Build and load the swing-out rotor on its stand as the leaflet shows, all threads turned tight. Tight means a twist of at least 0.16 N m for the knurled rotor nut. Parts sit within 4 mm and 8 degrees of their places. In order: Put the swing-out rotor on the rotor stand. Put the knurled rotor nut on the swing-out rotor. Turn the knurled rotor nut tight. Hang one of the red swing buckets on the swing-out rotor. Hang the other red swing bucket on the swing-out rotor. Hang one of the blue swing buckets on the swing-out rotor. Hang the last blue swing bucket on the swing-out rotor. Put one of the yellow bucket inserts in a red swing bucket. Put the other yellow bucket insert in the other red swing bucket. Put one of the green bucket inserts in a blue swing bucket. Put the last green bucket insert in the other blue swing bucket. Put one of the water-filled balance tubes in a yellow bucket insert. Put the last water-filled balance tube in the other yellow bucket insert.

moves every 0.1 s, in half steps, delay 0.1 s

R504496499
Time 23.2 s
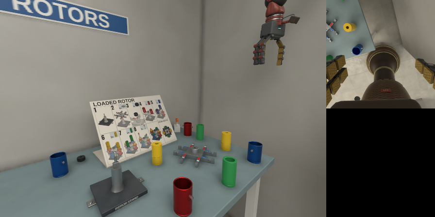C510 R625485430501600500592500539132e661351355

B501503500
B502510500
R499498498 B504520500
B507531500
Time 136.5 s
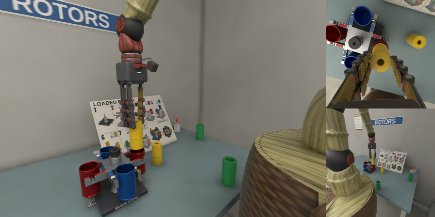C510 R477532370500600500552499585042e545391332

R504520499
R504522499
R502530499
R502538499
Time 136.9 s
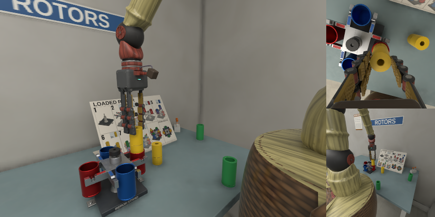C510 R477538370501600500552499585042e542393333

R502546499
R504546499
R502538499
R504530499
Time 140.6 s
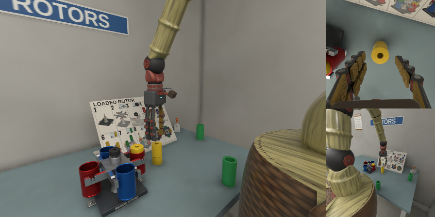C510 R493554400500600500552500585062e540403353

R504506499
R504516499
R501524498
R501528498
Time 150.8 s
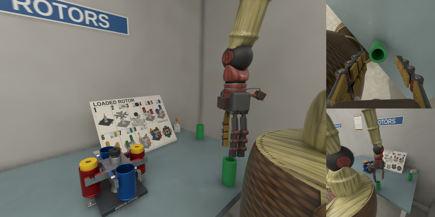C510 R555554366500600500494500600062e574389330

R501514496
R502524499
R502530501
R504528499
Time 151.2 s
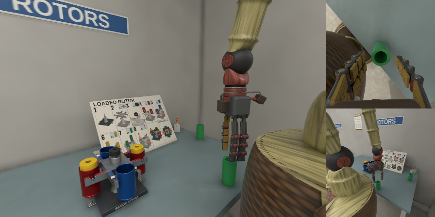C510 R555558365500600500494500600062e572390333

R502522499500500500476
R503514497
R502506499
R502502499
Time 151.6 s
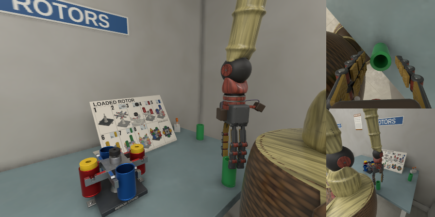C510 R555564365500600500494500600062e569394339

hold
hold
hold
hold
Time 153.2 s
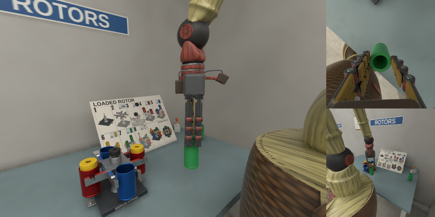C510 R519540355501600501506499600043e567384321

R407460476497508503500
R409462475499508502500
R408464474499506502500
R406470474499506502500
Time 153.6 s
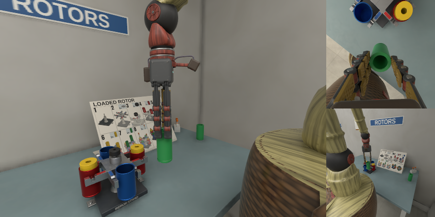C510 R499532350501600501512499599043e561384320

R407478476499508502500
R416490478498508501500
R440506483498506501500
R467516489499504502500
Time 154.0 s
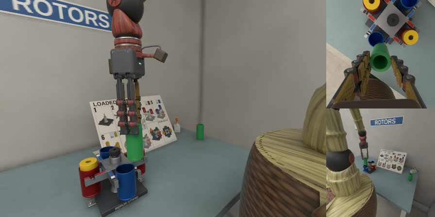C510 R479528345501600501518499598043e551386320

R490512495
R502502499501502502500
hold
hold
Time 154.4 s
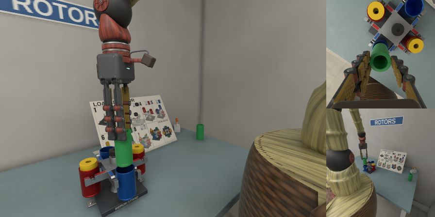C510 R474531344501600500520500598043e546388321

R500502500
R500508500
R502512499
R504516499
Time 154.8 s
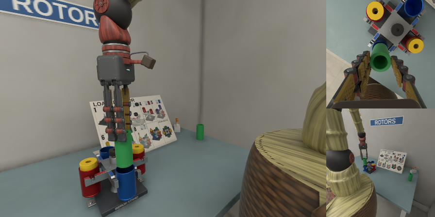C510 R474532344501600500520500598043e545389321

R504520499
R504522499
R502530499
R502540499
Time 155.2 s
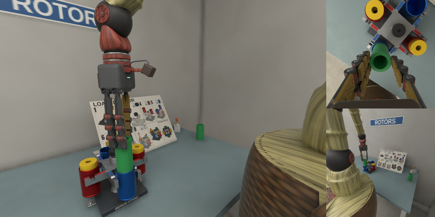C510 R474537344501600500520500598043e542390322

R502546499501500502500
R502548499
R502540499
R502530499
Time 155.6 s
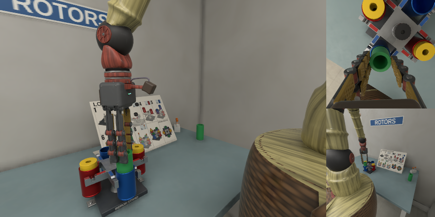C510 R474547344501600500520500598043e536395324

R504520499
R504514499
R502506499
R502502499
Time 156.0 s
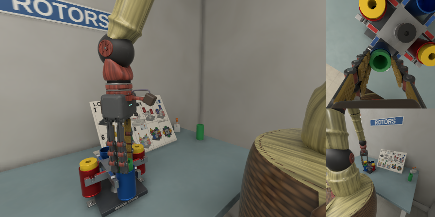C510 R474553344500600500520500598043e532398326

hold
hold
R502498499500500500512
hold
hold
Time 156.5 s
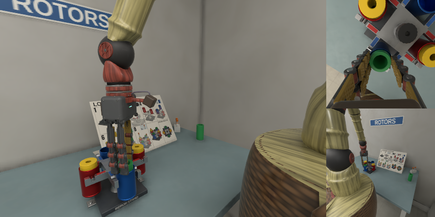C510 R474554344500600500520500598043e532398326

hold
hold
hold
hold
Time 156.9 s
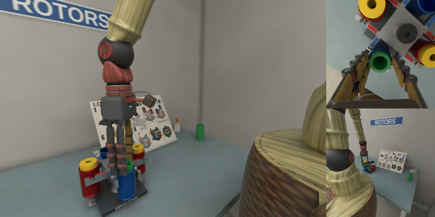C510 R474554344500600500520500598052e532398326

hold
R504496499
hold
hold
R504478501500500500507
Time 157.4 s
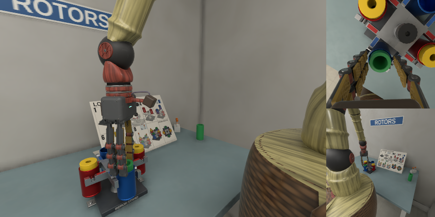C510 R474554344500600500520500598055e532398326

R508460506
R524456530501504502500
R544462556500506500500
R557472577500508500500
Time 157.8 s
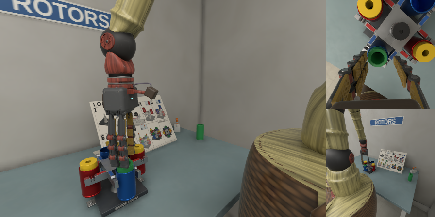C510 R476548347500600500521500598055e537395326

R560480588500508500500
R563488590501506498500
R565492589501506498500
R567494588502508499500
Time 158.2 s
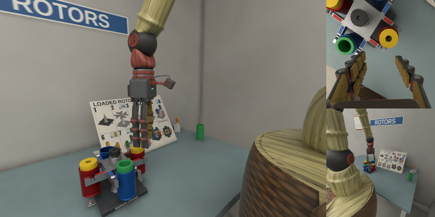C510 R488544365499600499526501597062e545392332

R567496590502508499500
R567498590504508499500
R565500591503508497500
R565500591501508498500
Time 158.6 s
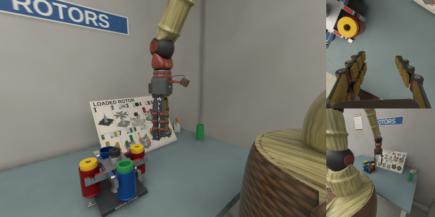C510 R502543384499600499532501595062e551392340

R564502593502506499500
R566504593504506499500
R565504591504508499500
R565504591501508498500
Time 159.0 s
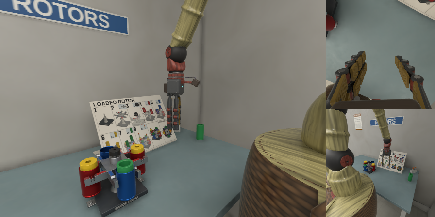C510 R515544404499600499536501593062e555394350

R565506591501508498500
R565508591504508499500
R565508591504506499500
R565508591502506499500
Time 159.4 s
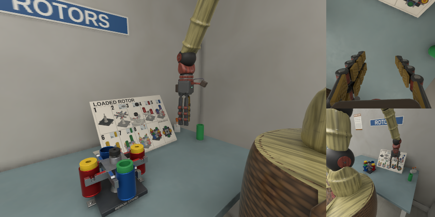C510 R528546424499600499542501591062e560398361

R565508591502508499500
R565512589501508498500
R565514589501508498500
R562516588502506499500
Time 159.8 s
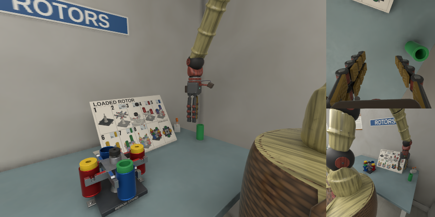C510 R542548443499600499547501588062e565404373

R559518583504506499500
R546522563504506499500
R532520543502506499500
R514510519
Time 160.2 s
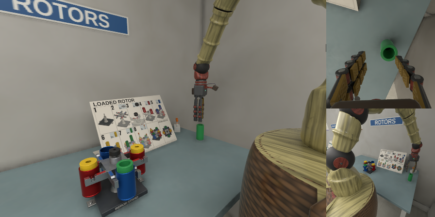C510 R553553460499600499551501586062e570412384

hold
R499496498
hold
hold
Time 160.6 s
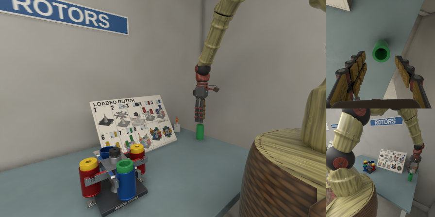C510 R555554463500600500552501585062e571414386

hold
R499498498
R497498497
hold
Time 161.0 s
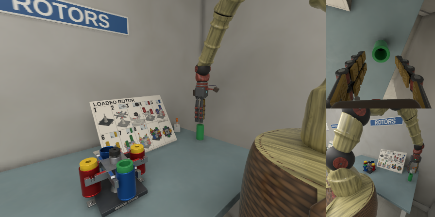C510 R555555463500600500552500585062e570414386

hold
hold
R501504502
R499514504
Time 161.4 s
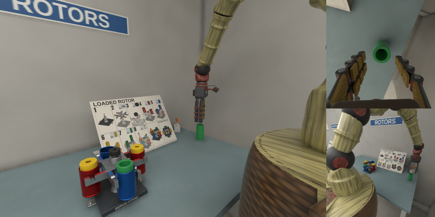C510 R555555463500600500552500585062e570414386

R499524502
R500528500
R501526498
R501522498502500499476
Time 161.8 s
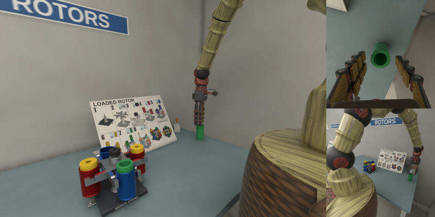C510 R554561464500600499552501585062e570418389

R502512499
R501506498
hold
hold
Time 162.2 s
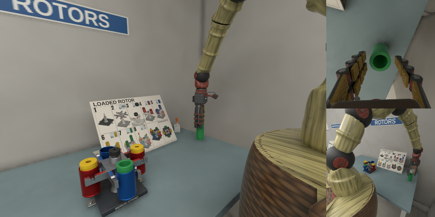C510 R555564464500600500552500585057e569420390

hold
hold
hold
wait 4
R493482492
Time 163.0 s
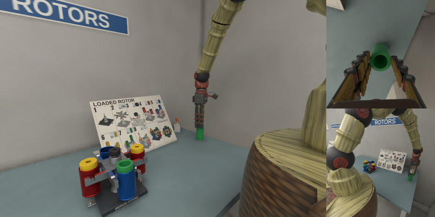C510 R555564464500600500552500585043e569420390

R485468484
R464458465
R444460446
R428460436
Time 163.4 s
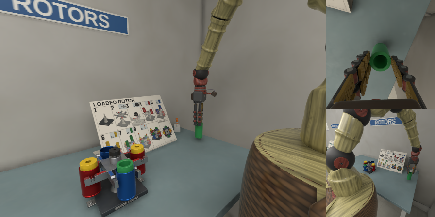C510 R551559460500600500552500585043e568415386

R423464433
R423466433
R425468433
R425468433
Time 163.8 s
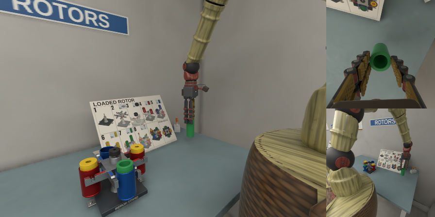C510 R535552447501600501552499585043e561408376

R425470431
R425470431
R425470433
R423470433
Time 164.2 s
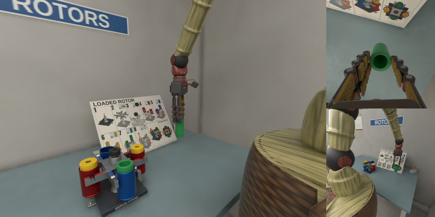C510 R519546432501600501552499585043e554402365

R425472431
R425472431
R425472431
R425474431
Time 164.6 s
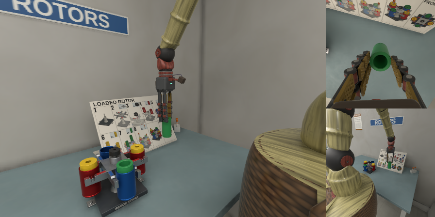C510 R502540417501600501552499585043e549398356

R423474433
R423474433
R423474432
R424476429
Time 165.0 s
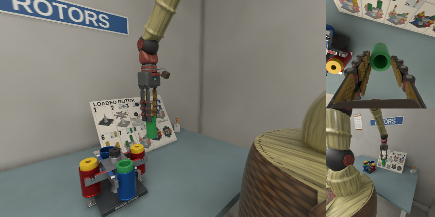C510 R485536403501600501552499585043e543397348

R425478431
R423478432
R423480432
R425484433
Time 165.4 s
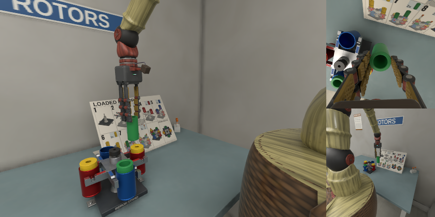C510 R468531388501600501552498585043e537396341

R430488435
R445494450
R465500467
R485502484
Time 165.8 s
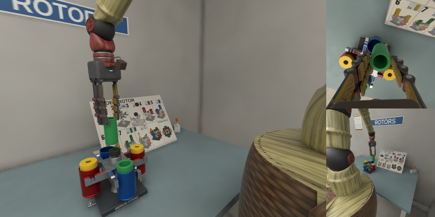C510 R453530375501600501552498585043e530398336

hold
hold
hold
hold
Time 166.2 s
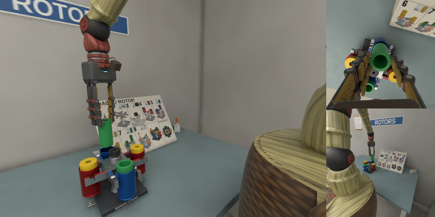C510 R451530373500600501552499585043e528399336

hold
R502502499
R504506501
R504512501
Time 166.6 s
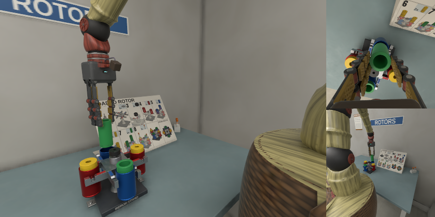C510 R451531373500600501552499585043e528399336

R502516499
R502520499
R502522499
R504530499
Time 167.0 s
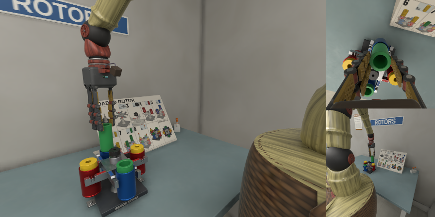C510 R451535373500600501552499585043e526401337

R504538499
R504546499
R502546499
R502540499
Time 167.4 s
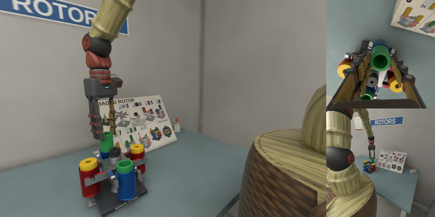C510 R451544373501600501552499585043e523405339

R502530499
R504520499
R504512499
R504506499
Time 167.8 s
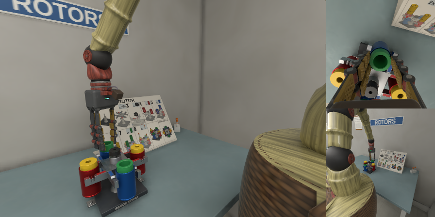C510 R451552373500600501552499585043e520409340

R502502499
hold
hold
hold
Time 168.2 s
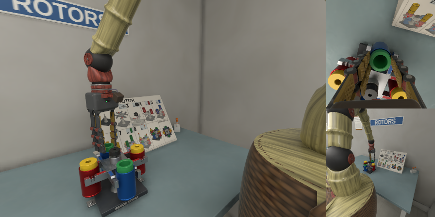C510 R451553373500600501552499585043e519410341

hold
R504496499
hold
hold
R504496499501500502512
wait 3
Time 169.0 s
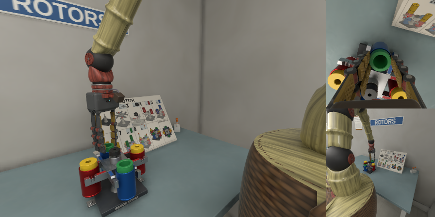C510 R451553373499600501552500585043e519409340

hold
hold
hold
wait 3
R504478501500500500481
